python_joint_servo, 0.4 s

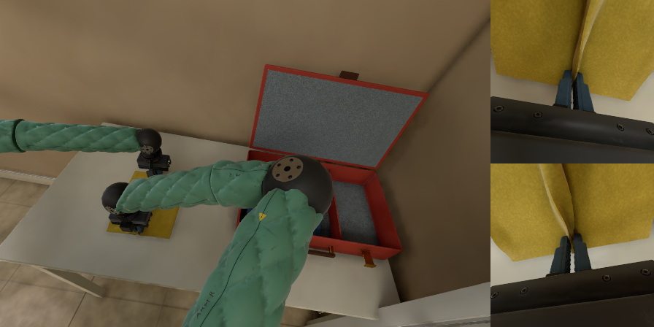R joints 106 16 -124 117 -90 57 -98, 583 60 15, 0 0 -100, 25 -97 0, 7. L joints 81 36 -93 96 81 -82 -104, 805 115 15, 0 0 -100, -25 97 0, 5. Torso joints 605. Base. Camera 357 -303 799, 64 10 -76, 30 -95 12
right.servo_j([1.845, 0.282, -2.160, 2.051, -1.571, 1.003, -1.704])
right.gripper.move(0.007)
left.servo_j([1.417, 0.626, -1.629, 1.681, 1.417, -1.434, -1.814])
left.gripper.move(0.005)
torso.move(0.605)
base.move(0.000, 0.000, 0.000)

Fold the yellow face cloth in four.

right.servo_j([1.865, 0.292, -2.143, 2.065, -1.549, 1.019, -1.709])
right.gripper.move(0.004)
left.servo_j([1.432, 0.630, -1.617, 1.692, 1.431, -1.455, -1.811])
left.gripper.move(0.004)
